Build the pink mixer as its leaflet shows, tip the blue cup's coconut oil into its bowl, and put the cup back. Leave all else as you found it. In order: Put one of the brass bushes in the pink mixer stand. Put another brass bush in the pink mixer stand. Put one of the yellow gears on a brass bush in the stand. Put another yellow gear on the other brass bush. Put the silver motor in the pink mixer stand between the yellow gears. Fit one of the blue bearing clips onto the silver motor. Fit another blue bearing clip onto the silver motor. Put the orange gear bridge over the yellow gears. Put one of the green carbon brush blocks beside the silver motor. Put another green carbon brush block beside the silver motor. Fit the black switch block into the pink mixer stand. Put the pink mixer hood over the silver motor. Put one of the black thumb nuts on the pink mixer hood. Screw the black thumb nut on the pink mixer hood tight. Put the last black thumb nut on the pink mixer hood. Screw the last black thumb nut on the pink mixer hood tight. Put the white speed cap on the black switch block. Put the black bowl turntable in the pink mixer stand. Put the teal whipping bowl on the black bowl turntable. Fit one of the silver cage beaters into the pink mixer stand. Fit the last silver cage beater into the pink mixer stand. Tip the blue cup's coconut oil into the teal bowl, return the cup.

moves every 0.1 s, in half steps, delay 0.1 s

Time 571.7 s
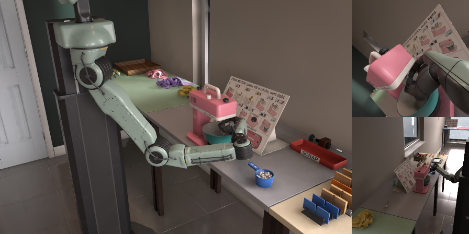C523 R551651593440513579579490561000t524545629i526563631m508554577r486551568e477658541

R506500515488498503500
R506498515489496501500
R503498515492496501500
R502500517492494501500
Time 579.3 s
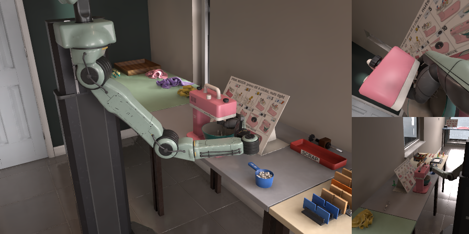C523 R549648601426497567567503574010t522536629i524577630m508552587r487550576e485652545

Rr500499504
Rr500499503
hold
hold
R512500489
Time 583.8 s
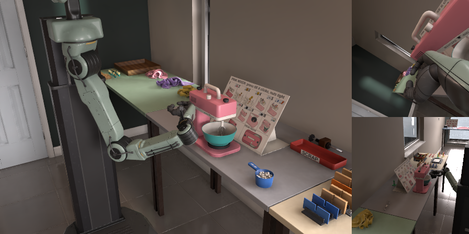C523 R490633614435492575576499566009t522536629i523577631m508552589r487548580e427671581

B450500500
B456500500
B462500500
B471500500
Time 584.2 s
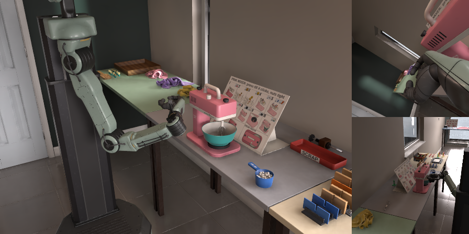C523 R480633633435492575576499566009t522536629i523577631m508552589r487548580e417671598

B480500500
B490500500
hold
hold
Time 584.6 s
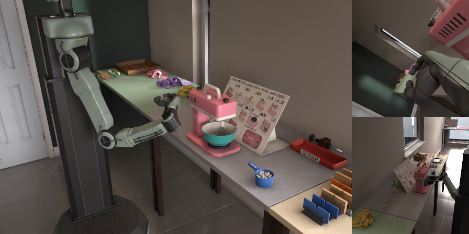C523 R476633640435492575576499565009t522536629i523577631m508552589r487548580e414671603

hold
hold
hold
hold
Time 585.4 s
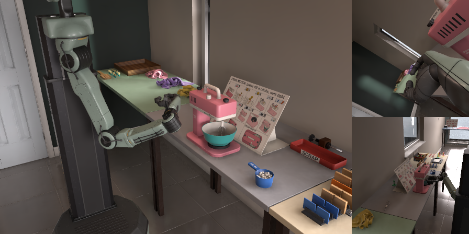C523 R478634641435494576576501565010t522536629i523577631m508552589r487548580e416670604

R533520562477506490500
R533524577470510484500
R535526591463512479500i500501500
R536526600460512473500
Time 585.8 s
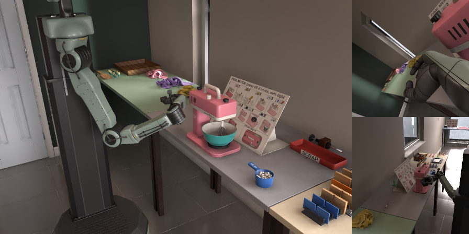C523 R486640657439514578579506560010t522535629i523577631m508552589r487548580e420669608

R537528604458510469500
R539528605459508468500
R542528605462506470500
R545528605463504473500
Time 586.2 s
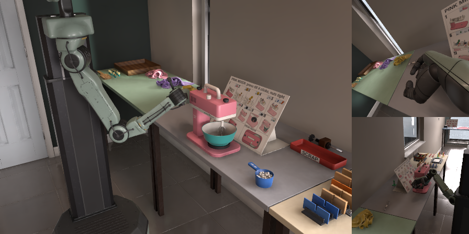C523 R495648679450550571584505555011t522535629i523578631m508552589r487548580e427666618

R546530606461502472500
R547530604461500472500
R547532604463498473500
R549532605463496473500
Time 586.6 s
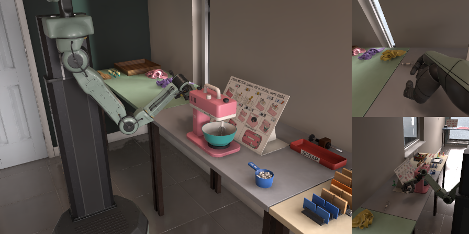C523 R506656702462576553584504554011t522535629i523578631m508552589r487548580e436660633

R549534605463494473500
R547534604463494473500
R546536603462494470500
R544536599465496470500
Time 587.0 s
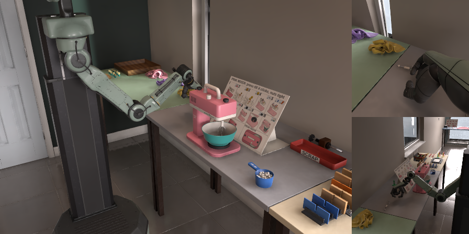C523 R517664724476593526581505558011t522535629i523578631m508552589r487548580e443648651

R539538592470496471500
R530536578476494473500
R518536561480496477500
R510534539488498483500
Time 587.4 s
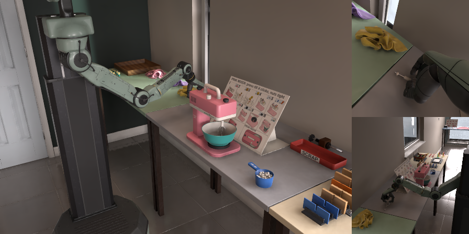C523 R525673742493600504579503561011t522535629i523578631m508552589r487548580e444638666

R503528522496498489500
R501516508
hold
R500500500
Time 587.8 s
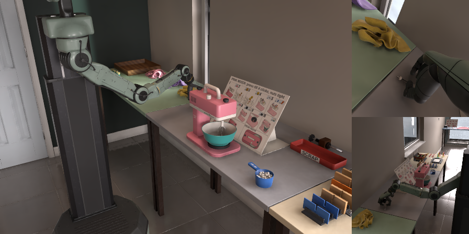C523 R526678746499600500578500562011t522535629i523578631m508552589r487548580e443638667

hold
R499502502
R494512508498500499500
R492522514498502499500
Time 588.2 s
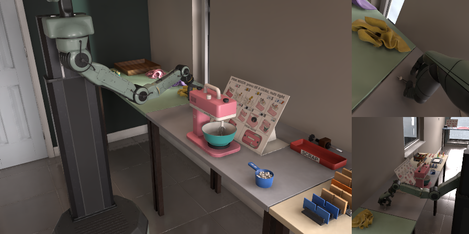C523 R526679747500600500578500562011t522535629i523578631m508552589r487548580e442638668

R494526511
R498528503
R500526500
R498520499
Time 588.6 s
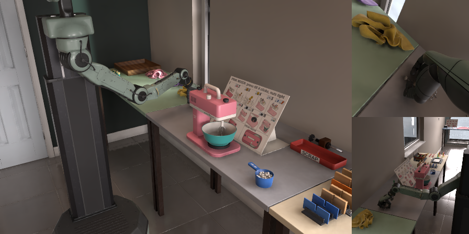C523 R525685748500600499579500561011t522535629i523578631m508552589r487548580e441638668

R500510500
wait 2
Rt500502500i500498500
Rt500505500i500495500
hold
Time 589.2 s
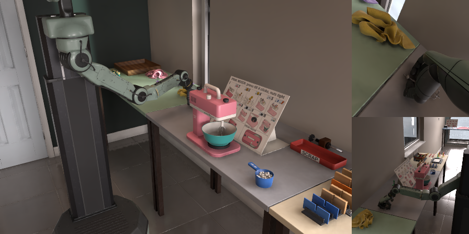C523 R525687748500600500579500561009t522536629i523577631m508552589r487548580e441639668

Ri501495500
Ri501495500
Ri501495500
Rt500502500i500495500
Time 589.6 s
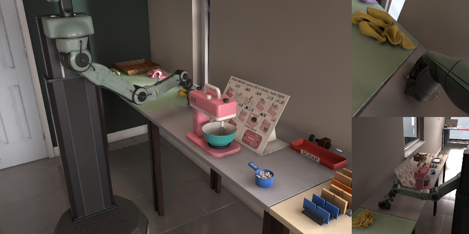C523 R525687748500600500579500561002t522540629i525570631m508552589r487548580e441639668

Rt500504500i500495500
Rt500504500i500495500
Rt500505500
Rt500501499i500499499
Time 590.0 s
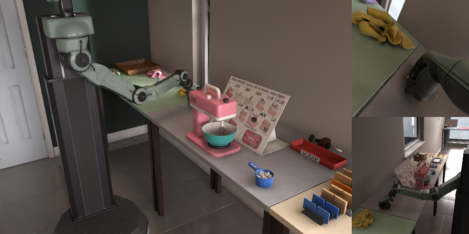C523 R525687748500600500579500561000t522543629i525565631m508552589r487548580e441639668

Rt501503498i501497498m500500499r500500498
Rt501505496i501494496m500500496r500500496
hold
Rt501506497i501494497m500500496r500500496
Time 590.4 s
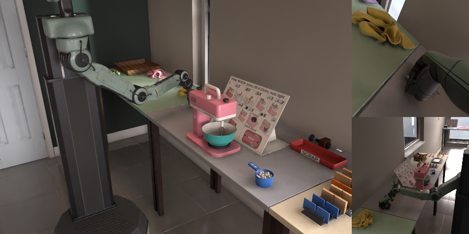C523 R525687748500600500579500561000t522545628i525564630m508553587r487548577e441639668

Rm500500496r500500497
Rm500500496r500500497
Rm500500496r500501497
hold
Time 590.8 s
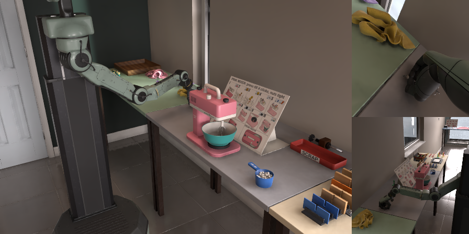C523 R525687748500600500579500561000t522545628i525563630m508553582r487549573e441639668

R500498500i501494497m500500496r500501497
R500486500
R498472499m500501497r500501497
R498458499
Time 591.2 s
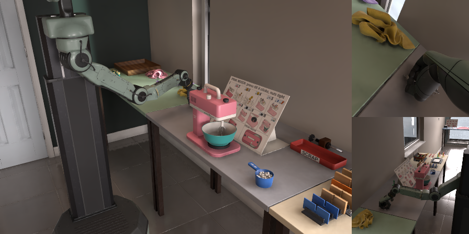C523 R525685748500600500579500561000t522545628i525563630m508553577r487550570e441638668

R499450494
R498448480504502501500
R493450464509506502500
R486456443512508504500
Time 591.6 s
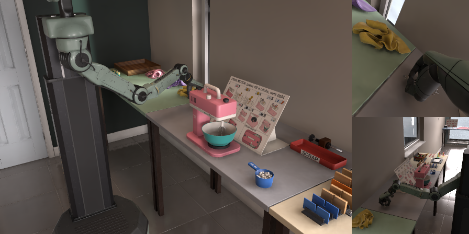C523 R525674745500600502580498560000t522545628i525563630m508554576r487551568e441641666

R480458428516510505500
R478462419516510505500
R474466413518510504500
R471468408518510504500
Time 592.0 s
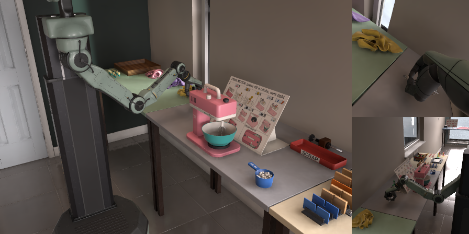C523 R520664730499599515584493553000t522545628i525563630m508554576r487551568e436652653

R467466400519512502500
R465462393522514502500
R463462389523514500500
R462462388524514499500
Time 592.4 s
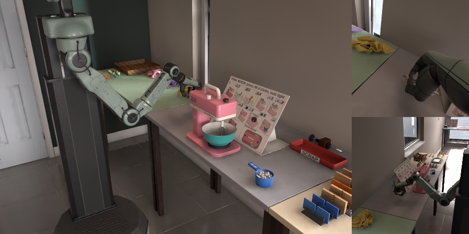C523 R513656708501595531589485543000t522545628i525563630m508554576r487551568e428663638

R462462388525516497500t501504499i501496498m500500501r500501500
R463460389527516496500t501503499i501497498m500500502r500500501
R464460387527514496500m500499503r500500503
R467460387528514494500
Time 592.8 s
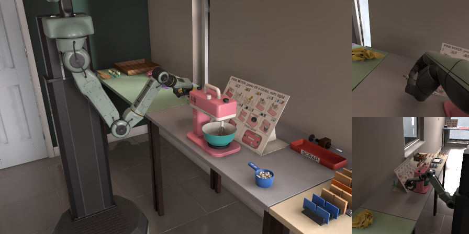C523 R505646684510586549592474527000t522545628i525563631m508554578r487551569e416670624

R472464388528514494500t501503499m500500503r500499503
R475466393527512496500
R483470397528510494500
R489474399526508493500t501505499i501495497m500500499r500501499
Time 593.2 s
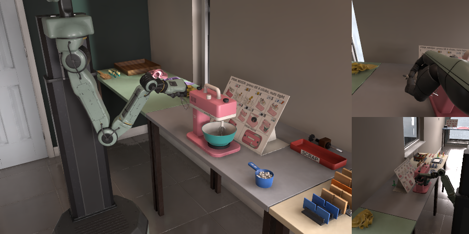C523 R500638660520574565593465512000t522545628i526563631m508553581r487550572e404674614

R494476401526506493500t501505498i501494496m500500497r500501498
R500480403528504494500
R505484404531502494500t501506498i501493496m500501497r500501497
R515490397533498493500
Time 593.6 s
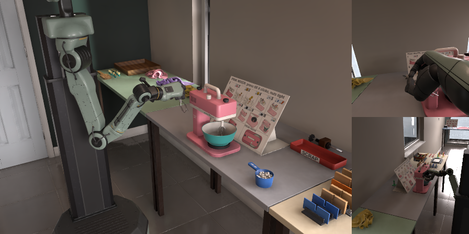C523 R499632639526557578591459500000t523545628i526563631m508553578r487551570e399675609

R523494388537494491500
R531496387539492490500
R538500395539490490500
R540504404539490490500
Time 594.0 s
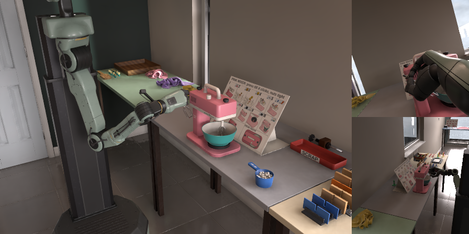C523 R504629616525531592588453492000t523546629i526563631m508554577r487552568e404673601

R539508416533490491500
R538510433527492491500
R537514453521496493500
R534516473515502497500
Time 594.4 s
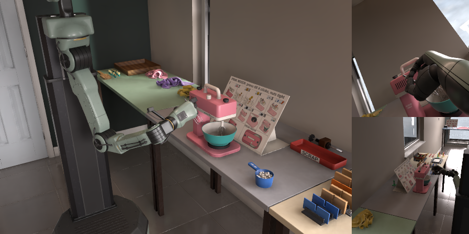C523 R513630599519507598585449487000t523546629i526563631m508554577r487552568e412670593

R531516494516510500500
R526514506514518501500
R521512509513522503500
R515508507512518502500
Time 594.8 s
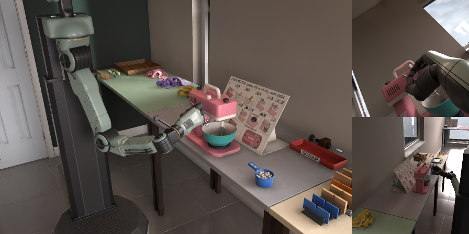C523 R520633597528496596583451474000t523546629i526563631m508554577r487552568e410671597

hold
R502502501
hold
hold
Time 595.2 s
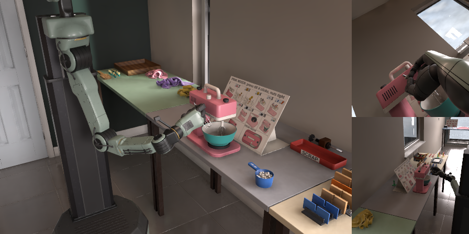C523 R521633598533492594582453467000t523546629i526563631m508554577r487552568e408672598

R509508502507512508500
R517516501516524515500
R516518502517526514500
R513520503514524511500
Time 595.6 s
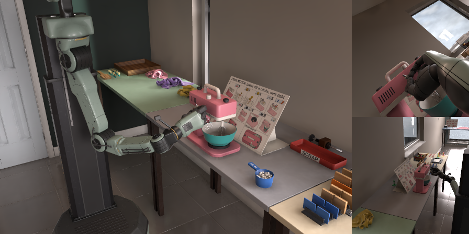C523 R524635598544488589581461455000t523546629i526563631m508554577r487552568e402674603

R510524500513520510500
R508524499511518509500
R510524500507518508500
R509522502502516507500
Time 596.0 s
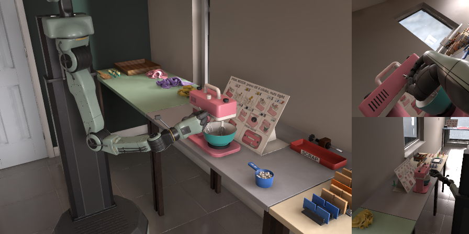C523 R527640597558485580575472441000t523546629i526563631m508554577r487552568e396675608

R507522501499516507500
R506522499497516508500
R506520499494512508500
R506516499492512507500
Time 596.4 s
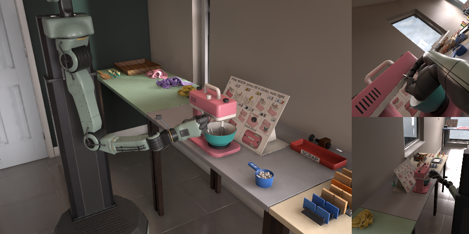C523 R529646597567489573569475432000t523546629i526563631m508554577r487552568e393676610

R506512499489512507500
R507512501488512508500
R510512500490514510500
R513512500491516511500t502504499m500500499r500500499
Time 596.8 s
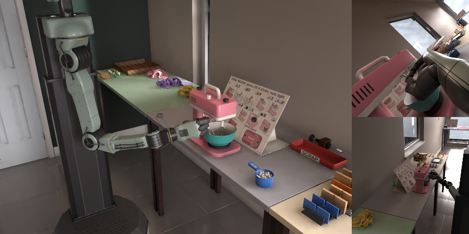C523 R531649597574499567564473428000t522546629i526564632m508554577r487552568e391676611

R514508501494514511500t501502499i500495496m500499501r500500501
R514504498497512508500m500499502r500499502
R514504498499512507500m500499503r500499503
R516502500502512507500
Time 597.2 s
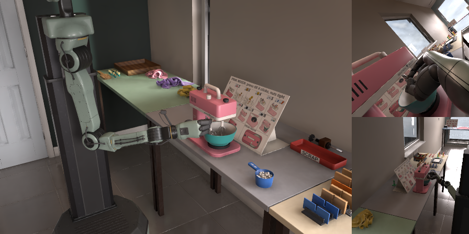C523 R535651596580506559559475423000t522545628i525563631m508553578r487551569e392676612

R516500500504512508500t502504499i501494496
R514500498505512507500
R514500498505512507500t502506498i502493495m500501498r500500498
R515500497505512507500
